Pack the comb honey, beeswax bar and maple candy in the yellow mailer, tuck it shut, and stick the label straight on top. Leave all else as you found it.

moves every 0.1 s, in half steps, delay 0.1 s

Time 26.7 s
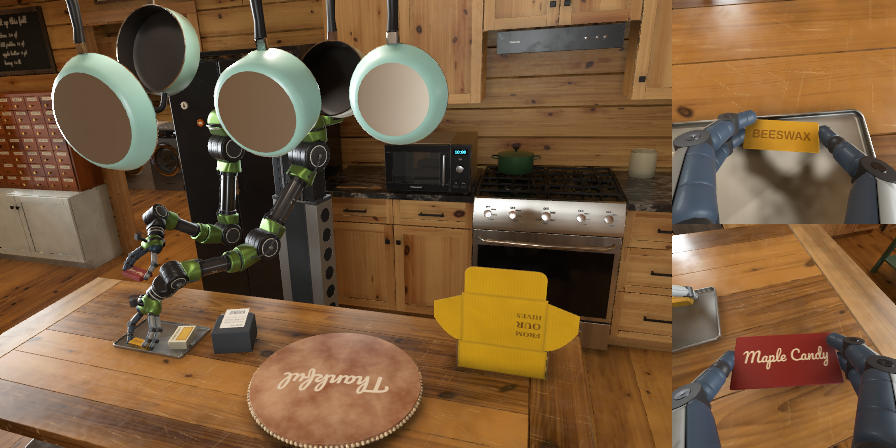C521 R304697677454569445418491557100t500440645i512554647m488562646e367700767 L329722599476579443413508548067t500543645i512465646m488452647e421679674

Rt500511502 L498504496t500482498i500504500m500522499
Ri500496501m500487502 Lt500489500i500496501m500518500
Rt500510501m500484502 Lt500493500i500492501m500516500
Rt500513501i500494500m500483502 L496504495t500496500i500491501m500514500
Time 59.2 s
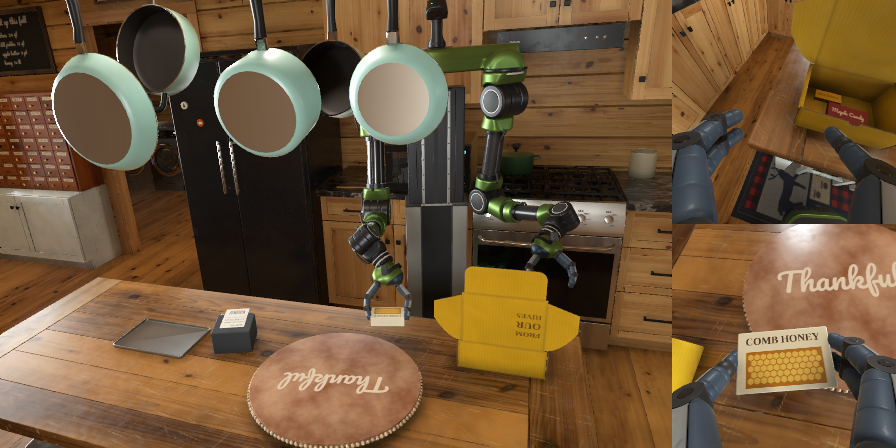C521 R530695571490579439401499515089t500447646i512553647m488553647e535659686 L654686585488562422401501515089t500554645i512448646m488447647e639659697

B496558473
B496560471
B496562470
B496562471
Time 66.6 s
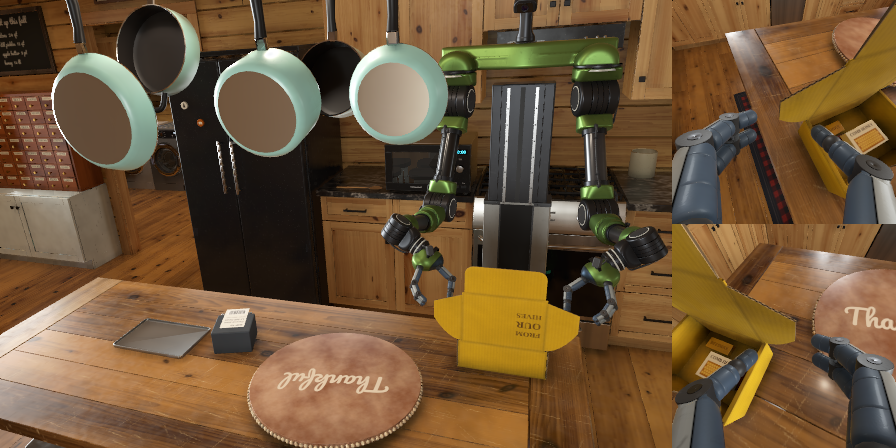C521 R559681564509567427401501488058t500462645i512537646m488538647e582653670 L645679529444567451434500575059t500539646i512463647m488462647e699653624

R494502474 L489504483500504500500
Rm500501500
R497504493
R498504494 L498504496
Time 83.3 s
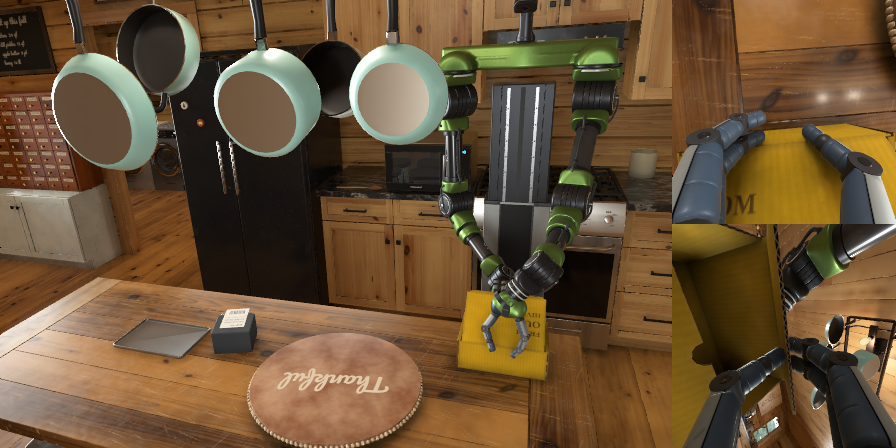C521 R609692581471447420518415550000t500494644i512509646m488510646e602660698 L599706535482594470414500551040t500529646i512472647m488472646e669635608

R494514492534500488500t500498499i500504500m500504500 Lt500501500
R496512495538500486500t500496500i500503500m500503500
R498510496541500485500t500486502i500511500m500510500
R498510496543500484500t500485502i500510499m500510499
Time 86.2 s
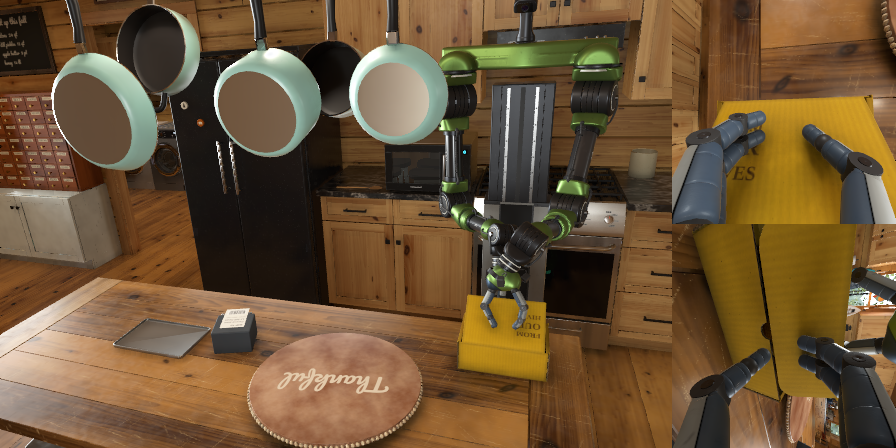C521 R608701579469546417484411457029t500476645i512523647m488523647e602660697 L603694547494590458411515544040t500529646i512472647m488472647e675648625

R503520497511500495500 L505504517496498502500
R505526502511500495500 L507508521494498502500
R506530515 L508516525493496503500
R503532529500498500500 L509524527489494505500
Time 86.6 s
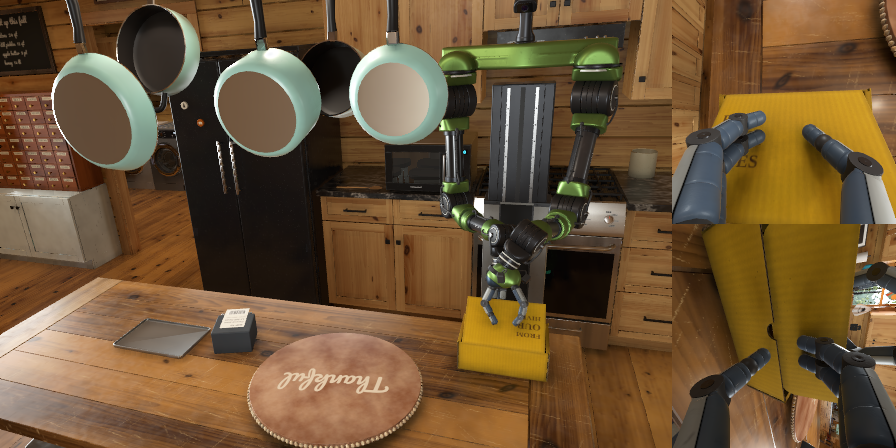C521 R608703579470551420482414452029t500476645i512522647m488523647e603660695 L604693551494589455411515542040t500529646i512472647m488472647e677651629

R489528552493498503500i500501500 L509536527488492507500t500501500
R471520571486498504500 L507544523486492508500
R442508579488500503500i500500499 L506548519486494508500
R422498572492500501500 L504544514488494507500
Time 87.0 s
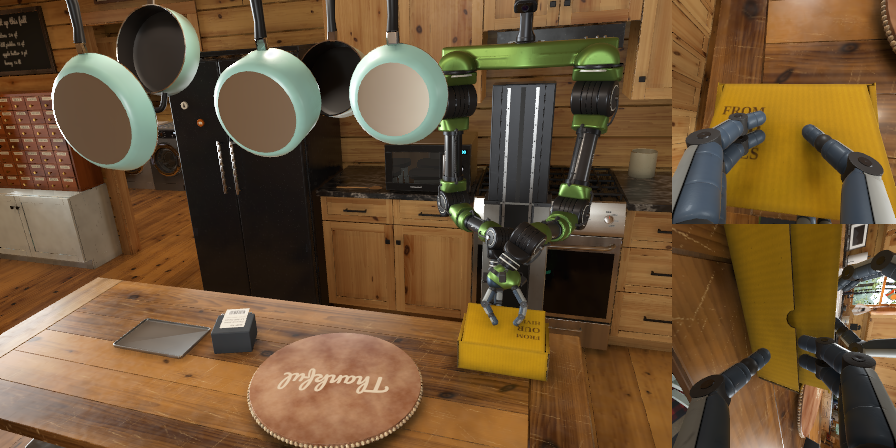C521 R606707589470548418483412455030t500476645i512524647m488523647e600660708 L606698555492585448408514537040t500529645i512472647m488472647e684655638

R420492553496500502500 L500538506t500502500
R438492533 L500530500
R462496514
L498514496500500500500
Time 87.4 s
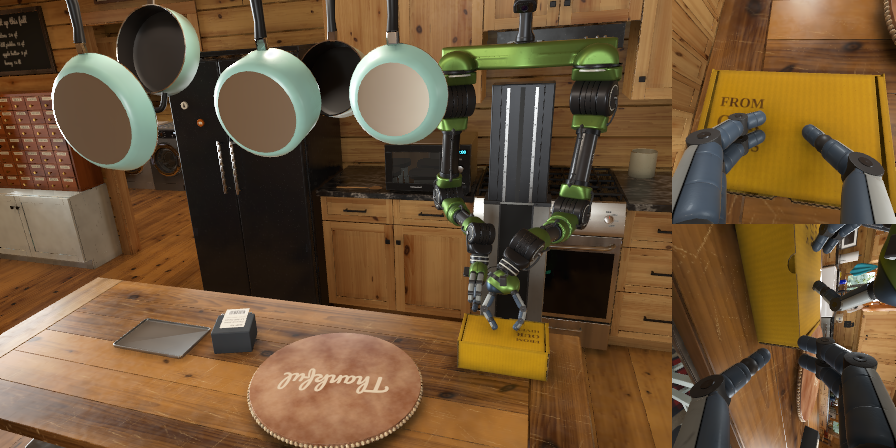C521 R595706598470546417484411457030t500476645i512523646m488523647e600659717 L606702557491582444407513534039t500528645i512472647m488472647e685656640

L500514496
Lt500503501
R499504498
Lt500503502
R500500500 L500510496t500497501i500505500m500505500
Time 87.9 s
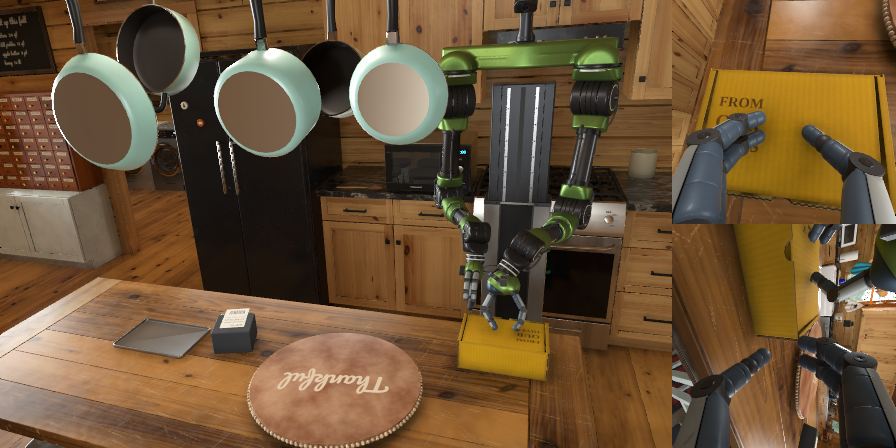C521 R593705598469546417484411457030t500476645i512523646m488523647e600659718 L606702557490582444407512534039t500528645i512472647m488472647e686656641

R501494502 L500500496
R495486509 L507490497499500498500t500496500i500505500m500505500
R482478514498498501500 L521476498498500501500t500495500i500505500m500505500
R461472521498494501500m500499500 L541468504495500504500t500497499i500502499m500502499
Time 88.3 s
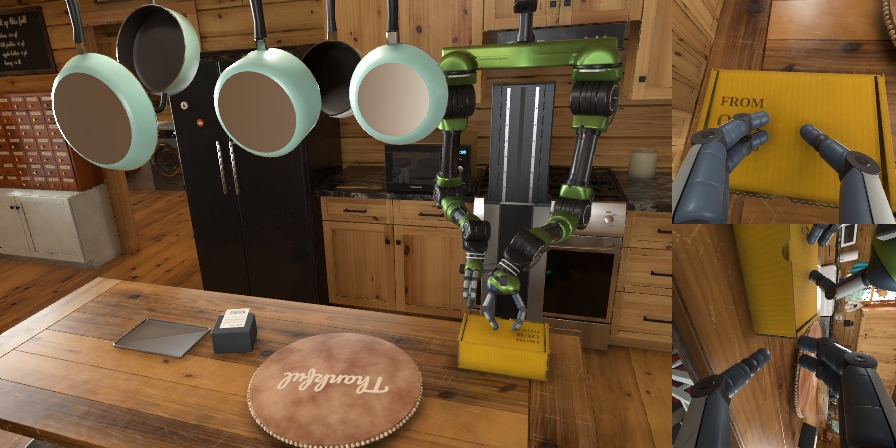C521 R593704599469546417484411457030t500476645i512523646m488523647e600658719 L607701557491582444407513534032t500526646i512476647m488476647e686656641

R435472525498492501500t500506498i500495499m500495498 L566464511492502508500t500490497i500508498m500508498
R411476525498490501500t500502500i500497500m500497500 L590470518489502509500t500498499i500502499m500502499
R387484521498488501500t500505499i500496499m500496499 L611478521486502513500t500493498i500506499m500506499
R373488519497486503500t500512496i500491497m500490497 L623486524486502513500t500501501i500500501m500499501
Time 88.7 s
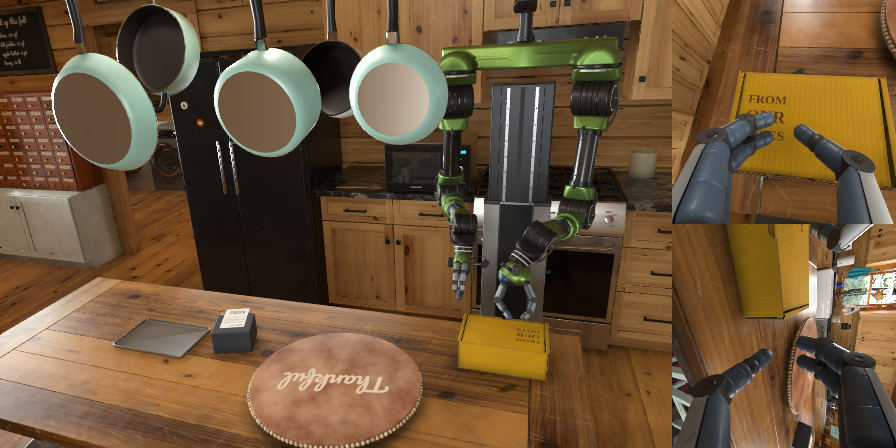C521 R583699603473545415486411457024t500479644i512521646m488520646e604657724 L617695559487579441407511534019t500518644i512482645m488482645e694659648

R366492517497486503500t500501500i500499500m500499500 L627488524484502513500t500496499i500503499m500503499
R366492517497486503500t500507498i500494499m500494499 L629488524484502513500t500504502i500497501m500497501
R365494520498486501500t500494503i500503502m500504502 L627490524484502513500i500497501m500497501
R365492520498486501500 L624490526484502513500
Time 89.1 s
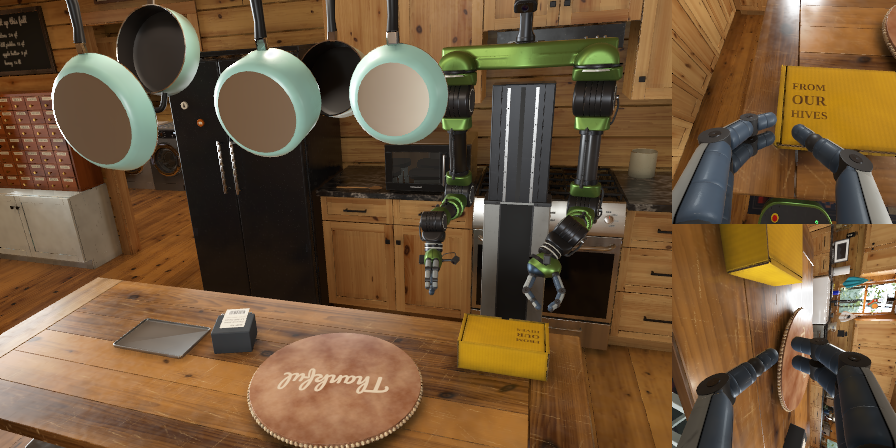C521 R562696607481543412490410458014t500485643i512516645m488516645e612658719 L638691564480573434407506535016t500517644i512484645m488483645e706660664

R363494521498486501500 L617490525486502513500
R363492521499486503500t500497501i500502501 L602492520488502512500
R363492521499486503500 L580494514490502508500
R371492519499486503500 L554498510493500505500
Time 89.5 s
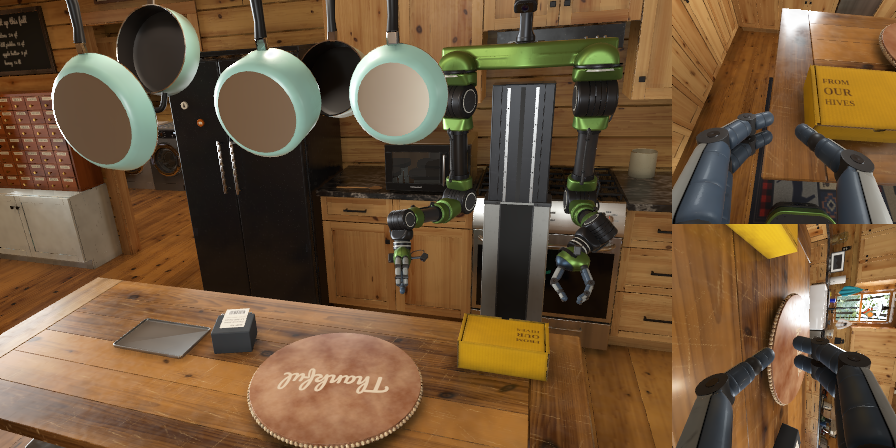C521 R536694611490542410495409459021t500480645i512518646m488518646e604660703 L661689569472564429407501537023t500521645i512480647m488480647e708658682

R383494517498488501500 L529500503
R405496512498490501500 L515504500
R430498508500494500500
R457498505
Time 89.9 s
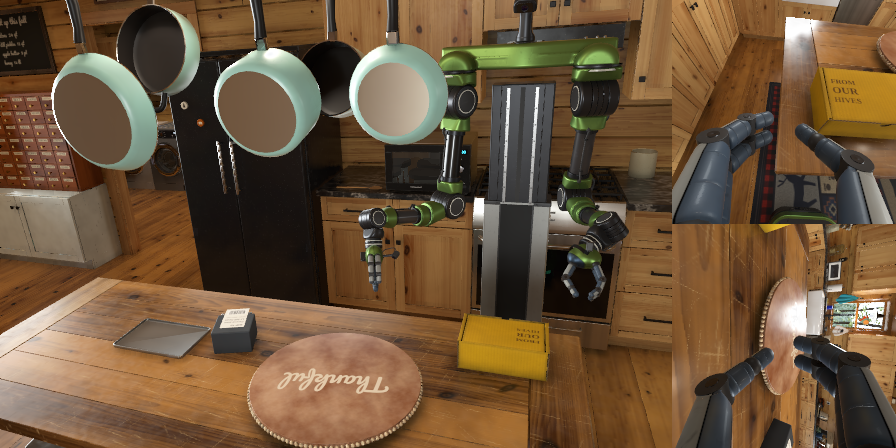C521 R518692614496540408499408460021t500480645i512519647m488518646e591659695 L666688570471562427407500537023t500521645i512480647m488480647e707657685

R477500501
R491502499
hold
hold
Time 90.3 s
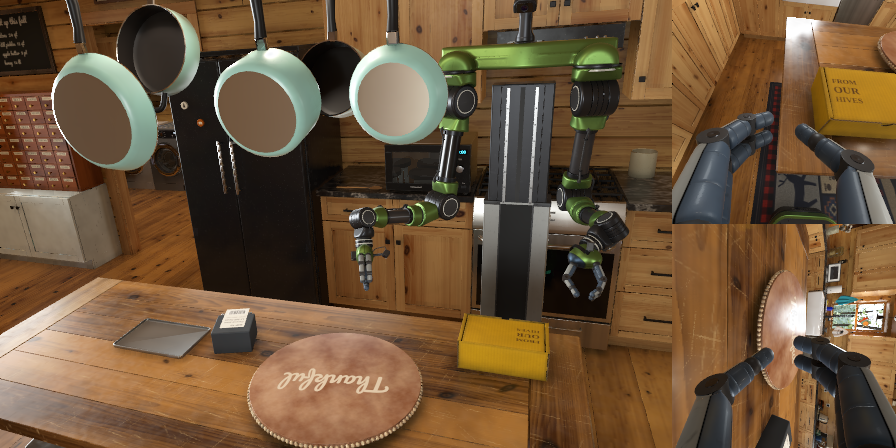C521 R514692615497540409499409460021t500480645i512519647m488518646e589659694 L666688570471562427407500537023t500521645i512480647m488480647e707657685

hold
hold
R498504496500498500500
L501506497
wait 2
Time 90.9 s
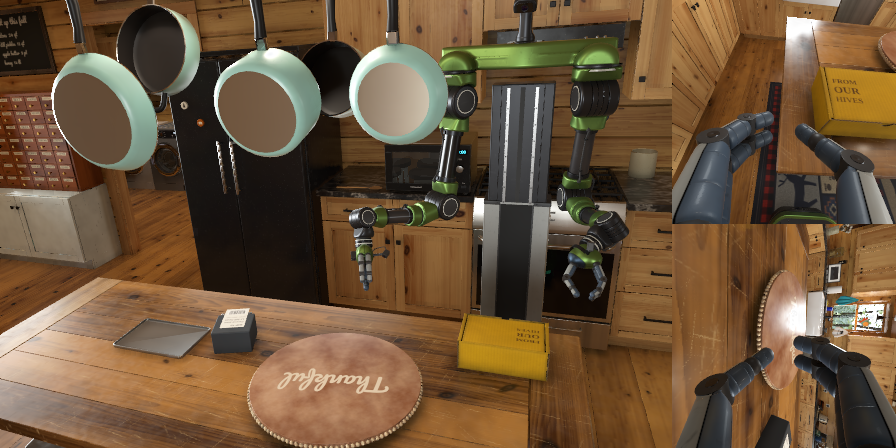C521 R514692615498540409499409460021t500480645i512519647m488518646e589659694 L666688570471562427407500537023t500521645i512480647m488480647e707657685

L501504497
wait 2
B500498500
B501493500
L499504498498500501500 B503485500
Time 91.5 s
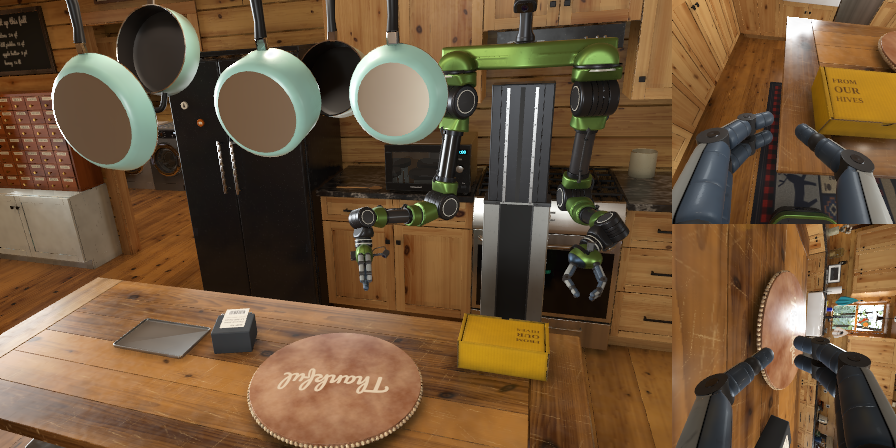C521 R513691615498541409499409459021t500480645i512519647m488518646e588659695 L666688570471562427407500537023t500521645i512480647m488480647e706657685

B504477501
B505469501
B505463501
B506457501
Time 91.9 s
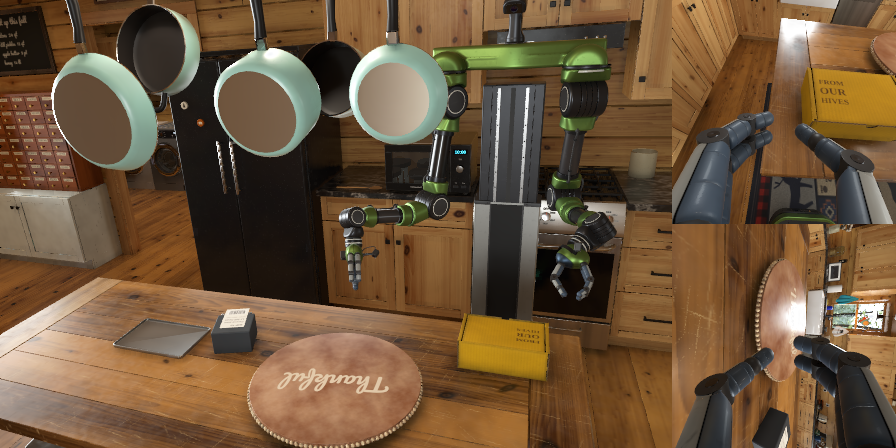C521 R503691617498541409499409459021t500480645i512519647m488518646e579659696 L656688572471561426407500536023t500521645i512480647m488480647e698657687

B508452501
B509447502
B509443502
B509440502
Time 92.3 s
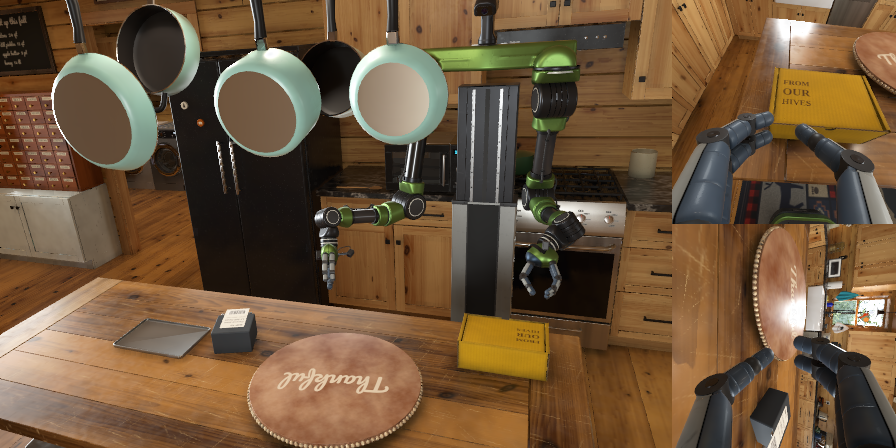C521 R481691621498541409500409459021t500480645i512519647m488518646e559659700 L634688577472561426407500536023t500521645i512480647m488480647e677657692

B510438501
B510438501
B510438502
B509439502
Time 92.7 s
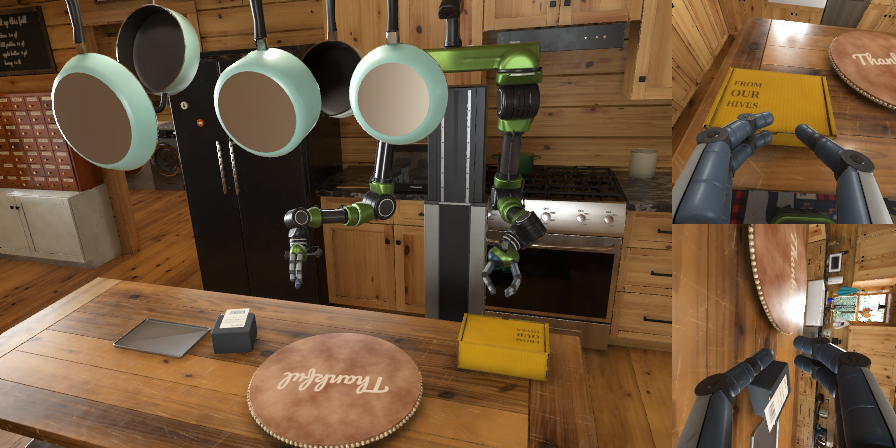C521 R454692626499540409500409460021t500480645i512519647m488518646e532659706 L607688583472561426407500536023t500521645i512480647m488480647e650657698

B509441502
B509444501
B508448501
B507453501
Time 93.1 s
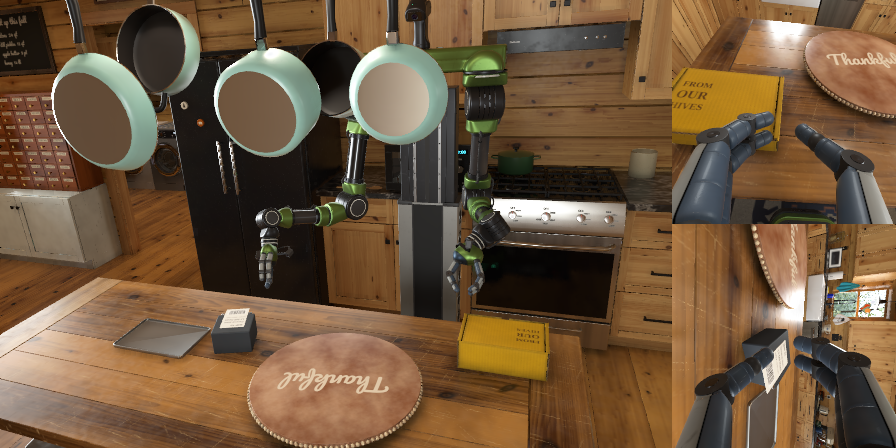C521 R426692631499540409500409460021t500480645i512519647m488518646e500659712 L579688589473561426406500535023t500521645i512480647m488480647e618657705

B507458502
B506465501
B504472501
B503479500
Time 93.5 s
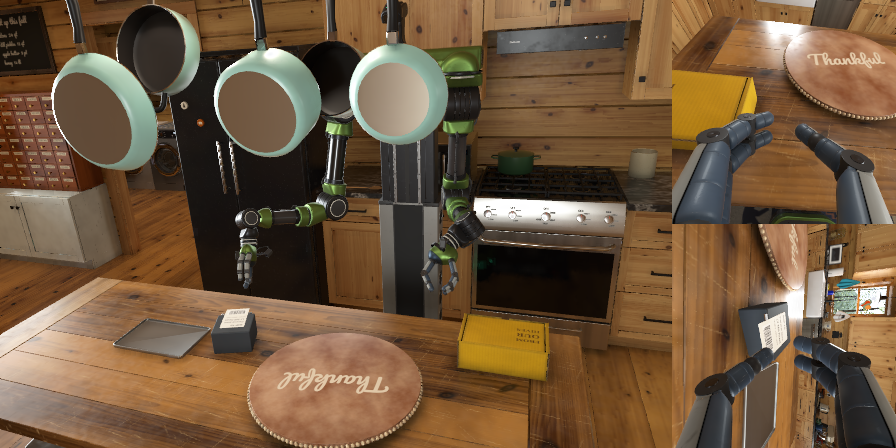C521 R412692634500540409500409460021t500480645i512519647m488518646e487659714 L565688592473561426406500535023t500521645i512480647m488480647e605657708

B502486500
hold
hold
hold
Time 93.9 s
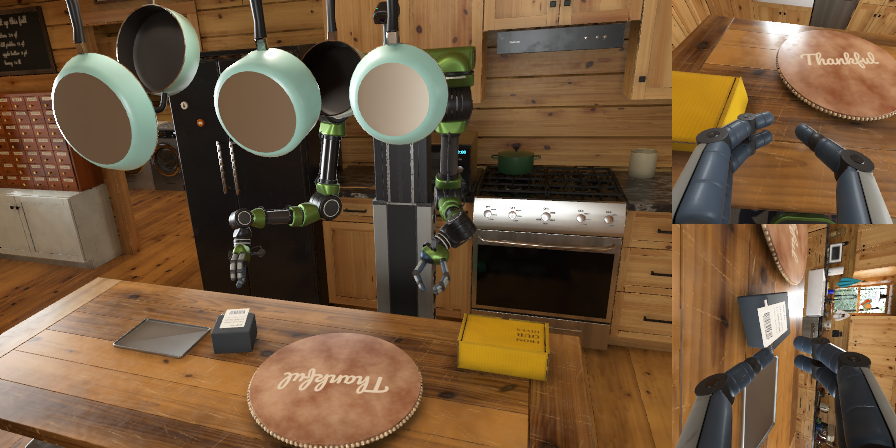C521 R407692635500540409500409460021t500480645i512519647m488518646e481659716 L561688593473561426406500535023t500521645i512480647m488480647e599657709

hold
hold
hold
hold
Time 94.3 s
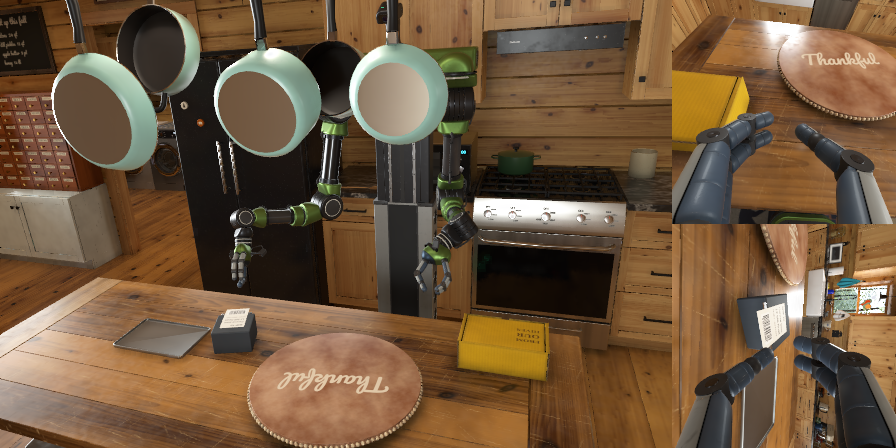C521 R408691634500540409500409460021t500480645i512519647m488518646e481659716 L561688593473561426406500535023t500521645i512480647m488480647e599657709

hold
hold
hold
R502516490498500501500 L500502496
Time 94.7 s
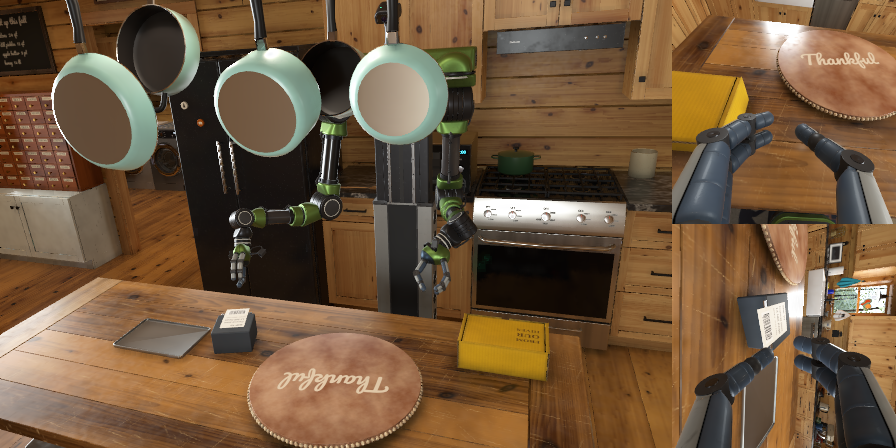C521 R407692635500540409500409460021t500480645i512519647m488518646e481659716 L561688593473561426406500535023t500521645i512480647m488480647e599657709

R501534482496500500500
R499562472491500499500
R497580462487498499500
R498582455487498499500
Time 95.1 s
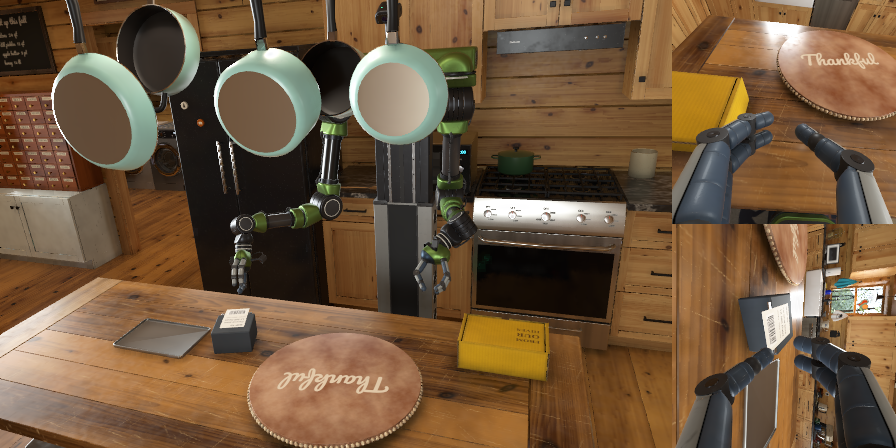C521 R408698632500537407500407463021t500480645i512519647m488518646e481659715 L561687593473561426406500535023t500521645i512480647m488480647e599657709

R501572450489500500500
R502552447494500500500
R500532448
R501518456
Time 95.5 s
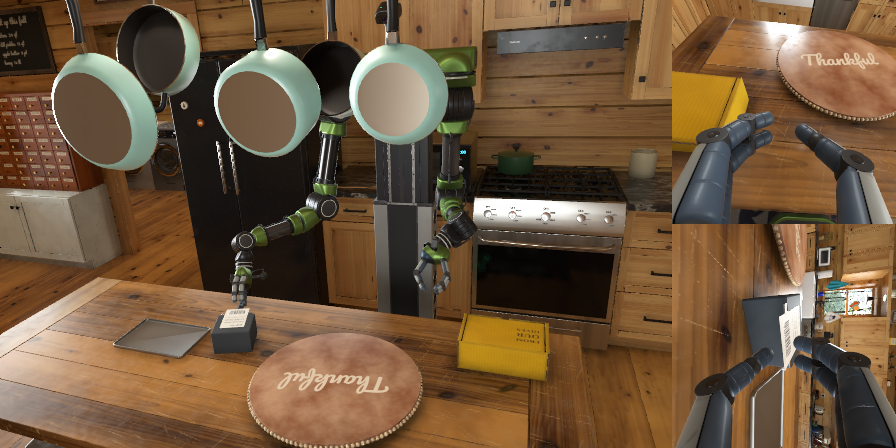C521 R408709622501531405500405469021t500480645i512519647m488518646e476658711 L561687593473561426406500535023t500521645i512480647m488480647e599657709

R499510466
hold
hold
R498504494
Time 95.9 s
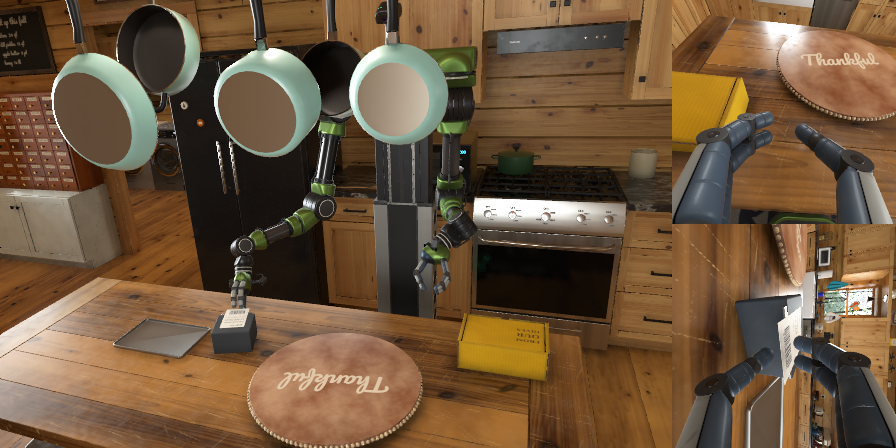C521 R408709619501531405500405469021t500480645i512519647m488518646e475657710 L561687593473561426406500535023t500521645i512480647m488480647e599657709

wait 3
Rt500505500i500495500m500496500
R498506496
Rt500505500i500495500m500496500
Rt500505500i500495500m500496500
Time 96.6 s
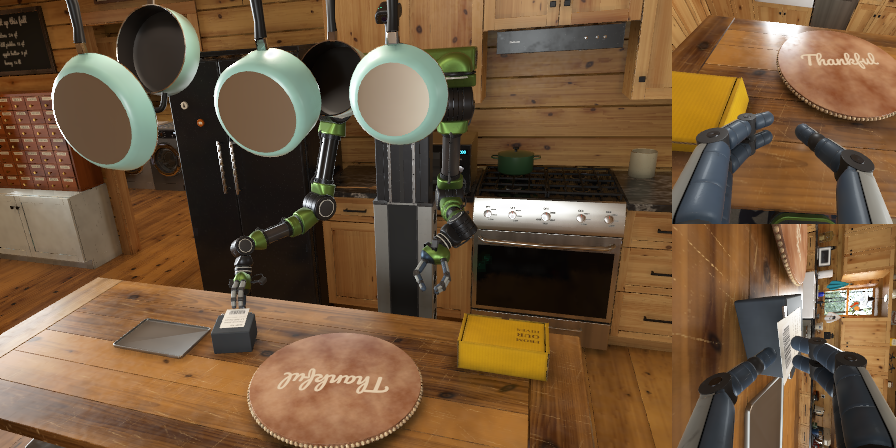C521 R408709618501531405500405469013t500484645i512515647m488515646e474657709 L561687593473561426406500535023t500521645i512480647m488480647e599657709

Rt500505500i500495500m500496500
Rt500505500i500495500m500496500
Rt500505500i500495500m500496500
Rt500505500i500495500m500496500
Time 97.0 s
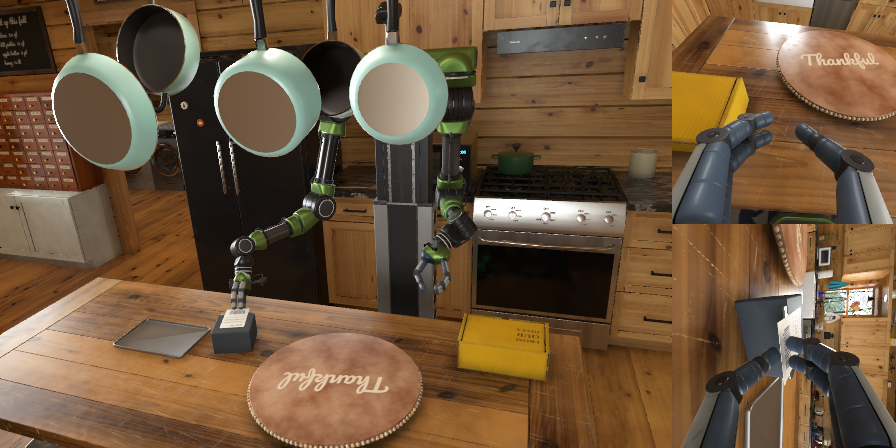C521 R408709618501531405500405469004t500489645i512510647m488511646e474657709 L561687593473561426406500535023t500521645i512480647m488480647e599657709

Rt500505500i500495500m500496500
Rt500501500i500499499m500495500
Rm500495500
Rt500510495i500491496m500494497
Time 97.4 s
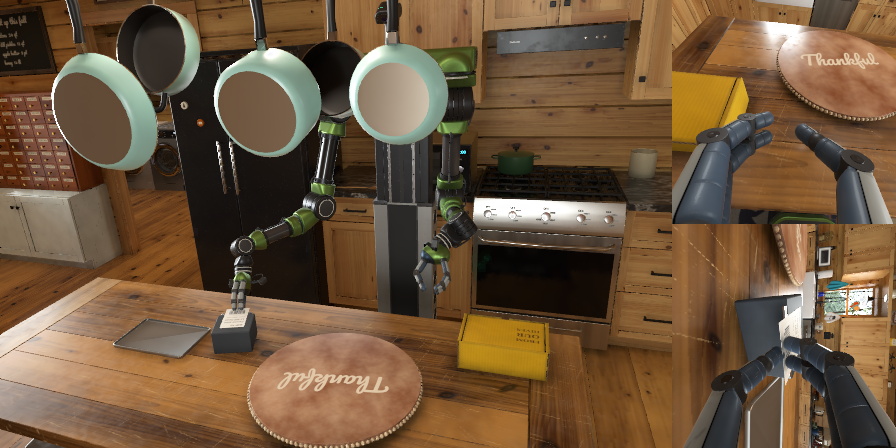C521 R408709618501531405500405469000t500492646i512508647m488508647e474657709 L561687593473561426406500535023t500521645i512480647m488480647e599657709

Rt500519490i500485494m500489494
Rt500525485i500481491m500484491
R498506496i500481491m500483491
hold
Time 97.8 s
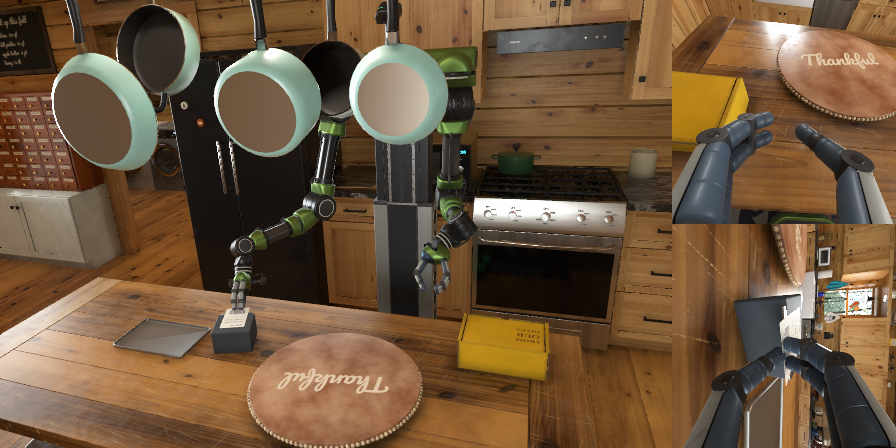C521 R408709618501531405500405469000t500494645i512507646m488507646e474657709 L561687593473561426406500535023t500521645i512480647m488480647e599657709

R498508494t500522487
hold
R496508495
hold
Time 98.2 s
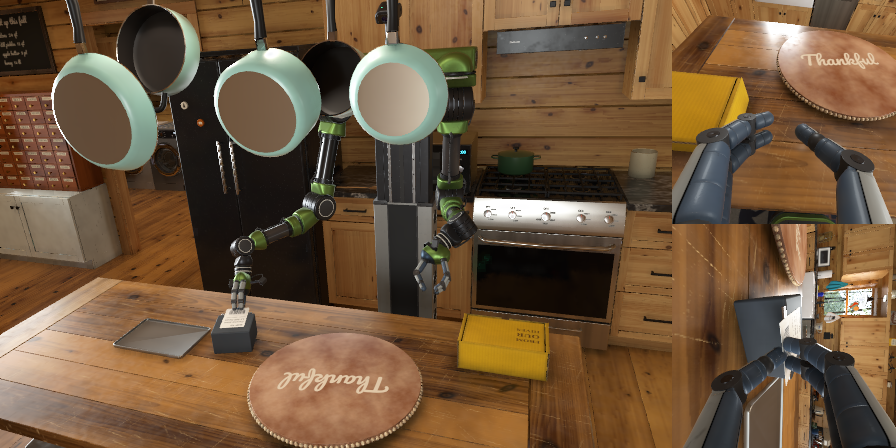C521 R408709618501531405500405469000t500494645i512507646m488507646e474657709 L561687593473561426406500535023t500521645i512480647m488480647e599657709

hold
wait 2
R496506495
R496500495 L497504497
R497492497500502500500 L494504496501502497500
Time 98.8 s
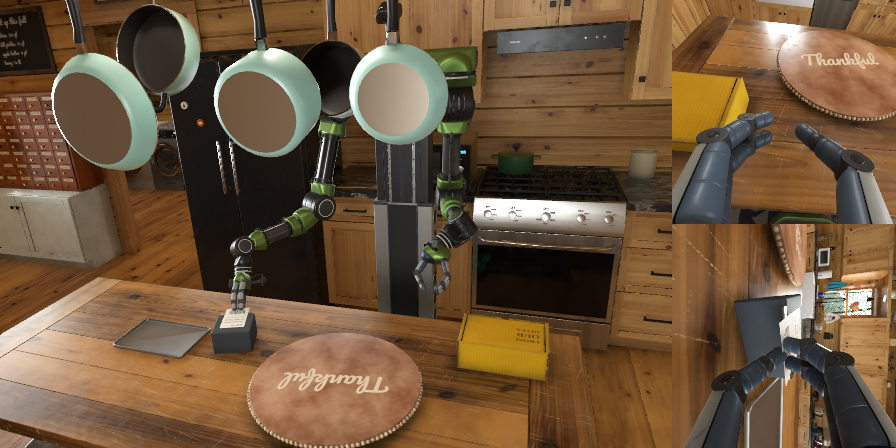C521 R408709618501531405500405469000t500494645i512507646m488507646e474657709 L561687593473561426406500535023t500521645i512480647m488480647e599657709

R497476499 L485502491504504494500
R497456503 L472500486506508489500
R501434508 L457496479509514481500
R509420511500502500500 L441494477515518474500
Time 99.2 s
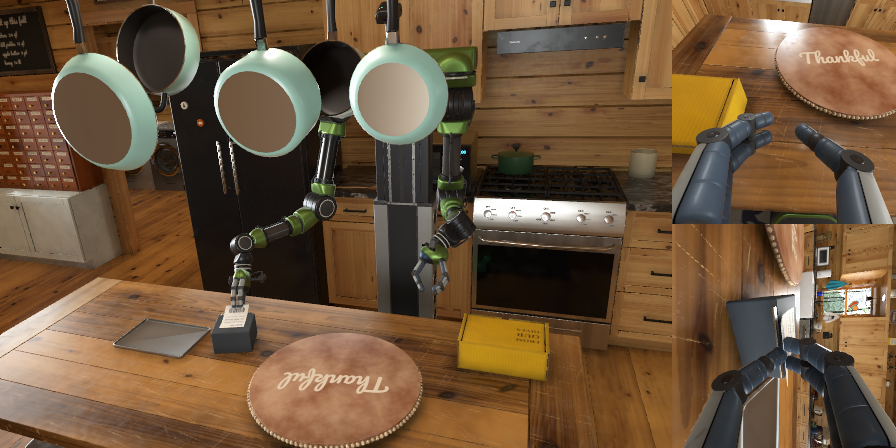C521 R408704618500531405500405469000t500495644i512506646m488507646e476658710 L558687591473564428407503538023t500521645i512480647m488480647e600658704

R530418509500504500500 L432492472518522471500
R554428505500506500500 L429494471518522471500
R582446500500508500500 L438496472517520473500
R608466494498510501500t500520489m500483491 L451496477512516477500
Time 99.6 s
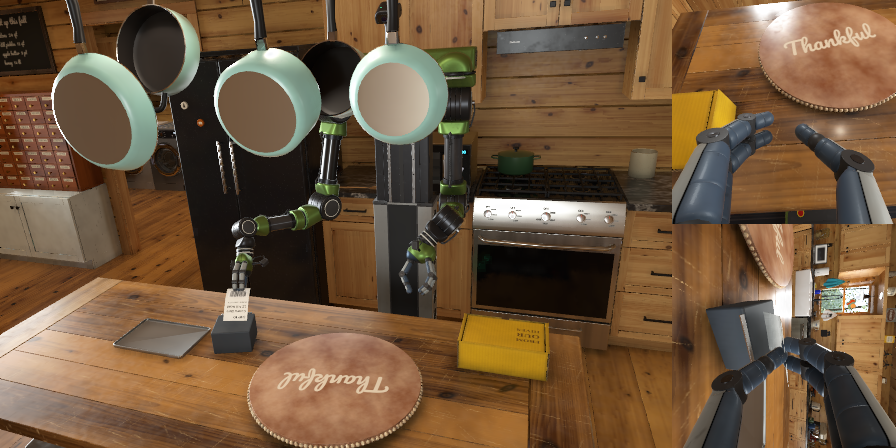C521 R413690621497531405499405469000t500495644i512506646m488507646e484659715 L546686588477575438414515549024t500521645i512480647m488480647e598660688

R626480490498512501500 L468498485509510485500
R638490488497514499500 L482500493
R642492488497514499500
R642496488499514498500
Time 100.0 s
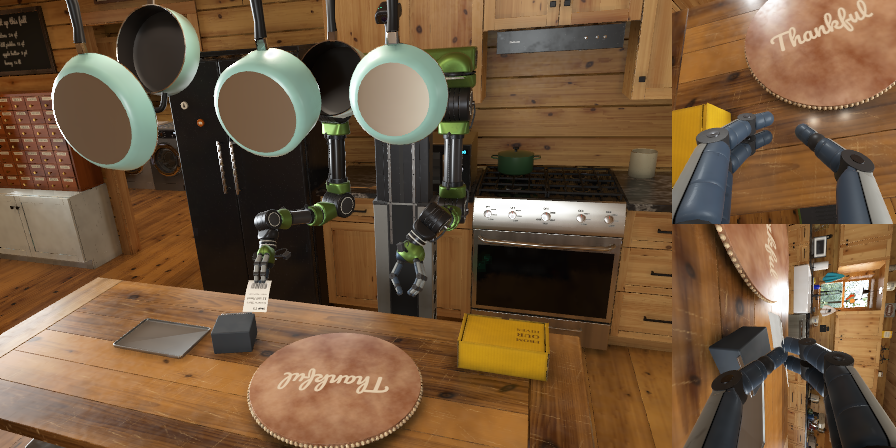C521 R435686619490531406497405469000t500495644i512506646m488507646e497660727 L541685586480579442419519555024t500521645i512480647m488480647e596660681

R642496488499514498500
R642498488499514498500
R642498486497514499500 L498504494
R641496489497514499500
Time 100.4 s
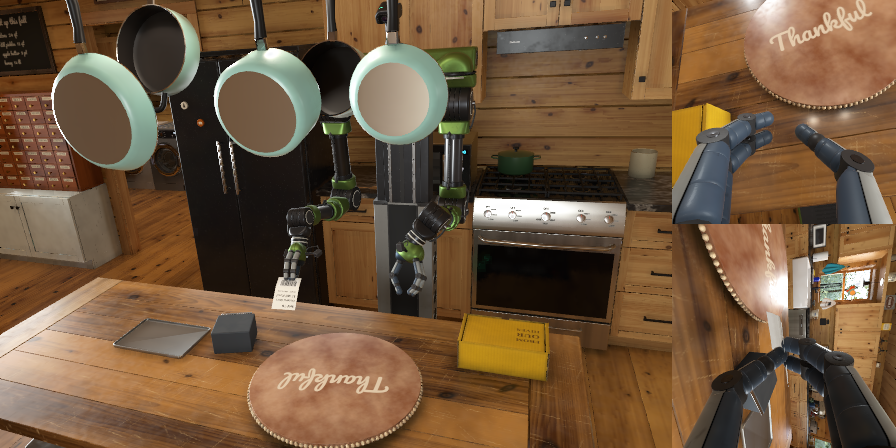C521 R459685618481531407494405469000t500495644i512506646m488507646e500658740 L541685586480579443419519555024t500521645i512480647m488480647e596660681

R641496489500514500500
R642496488500514500500
R636496488499512498500
R624498489499512498500
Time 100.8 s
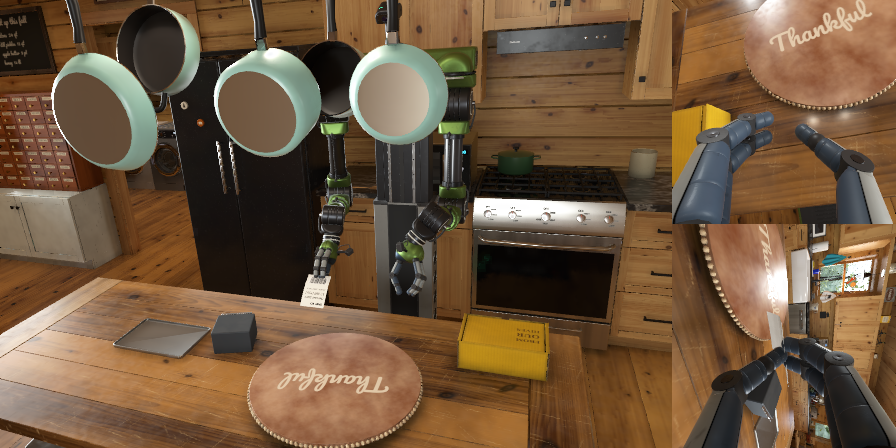C521 R480683616474531409492405470000t500495644i512506646m488507646e494658743 L541685586480579443419519555024t500521645i512480647m488480647e596660681

R600500490499510498500
R575500492
R545502494500504500500
R524502496
